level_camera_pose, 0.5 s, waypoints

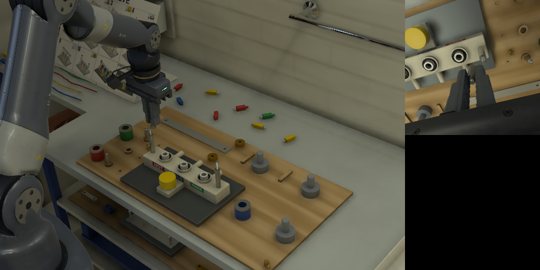R -181 842 1282, 0 100 1, -73 -1 68, 11. Base. Camera 1768, -4 57 82, 100 7 0
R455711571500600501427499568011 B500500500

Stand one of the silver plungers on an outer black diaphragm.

R460724566500600501427500568008 B501500500
